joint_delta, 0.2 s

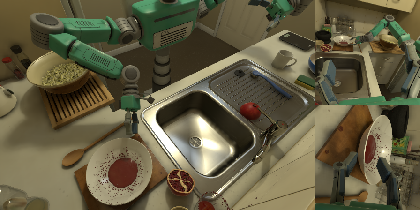R joints 157 67 10 129 34 65 33, 510 -524 264, 73 -43 -54, 27 -54 80, 40. L joints 141 30 36 88 46 -70 98, 500 88 546, -20 -98 -7, -91 15 39, 116. Torso joints 279. Base. Camera 818 -628 808, -51 37 -78, 58 82 1

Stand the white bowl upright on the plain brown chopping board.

R579494485522562518462500 B500500500
